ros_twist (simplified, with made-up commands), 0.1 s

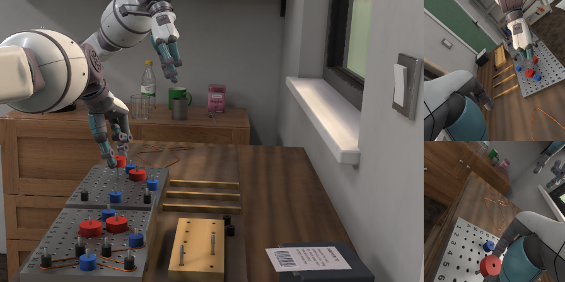R 562 -21 90, 21 -3 -98, 32 95 4, 20, tips 21 29 153, 23 84 155, 9 55 79. L 661 258 243, 21 2 -98, -26 96 -4, 46, tips 20 -13 152, 22 -103 153, 9 -54 93. Camera 770 -1279 463, 1 97 -25, 100 0 4

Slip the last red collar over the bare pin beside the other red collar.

right_twist: {linear: {x: 0.000, y: 0.000, z: -0.015}, angular: {x: 0.00, y: 0.00, z: 0.00}}
right_gripper: {position: 0.004}
right_thumb: {thumb_x: 0.000, thumb_y: 0.000, thumb_z: 0.000}
right_index: {index_x: 0.000, index_y: 0.000, index_z: 0.000}
right_middle: {middle_x: 0.000, middle_y: 0.000, middle_z: 0.000}
left_twist: {linear: {x: 0.001, y: 0.000, z: 0.000}, angular: {x: 0.00, y: 0.00, z: 0.00}}
left_gripper: {position: 0.046}
left_thumb: {thumb_x: 0.000, thumb_y: 0.000, thumb_z: 0.000}
left_index: {index_x: 0.000, index_y: 0.000, index_z: 0.000}
left_middle: {middle_x: 0.000, middle_y: 0.000, middle_z: 0.000}
